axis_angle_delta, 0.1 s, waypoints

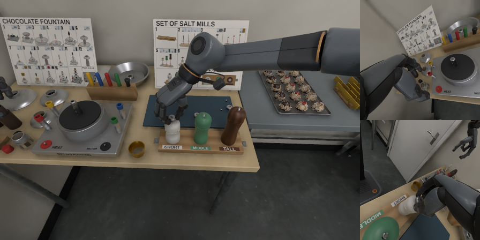R 490 24 992, 0 0 -100, -37 93 0, 16, tips 17 30 123, 25 63 124, 6 62 125, -14 43 56. L 439 444 1107, 0 1 -100, -88 -47 -1, 60, tips 16 -8 124, 27 -85 125, 6 -85 125, -13 -40 66. Base. Head 0 49. Camera 128 0 1394, 66 0 -75, 0 -100 0

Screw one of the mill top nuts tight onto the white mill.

right position: 0.0 0.0 -0.1; rotation: 0.01 -0.01 -1.00 14.9; gripper: 0.2; thumb: 0.1 1.4 -0.4; index: 0.0 -0.6 -0.1; middle: 0.0 -0.7 -0.2; ring: 0.0 0.0 0.0
left position: 0.0 0.1 -0.1; rotation: 0.53 -0.27 -0.80 0.5; gripper: 6.1; thumb: 0.0 0.0 0.0; index: 0.0 0.0 0.0; middle: 0.0 -0.1 0.0; ring: 0.0 0.0 0.0
base: 0.0 0.0 0.0
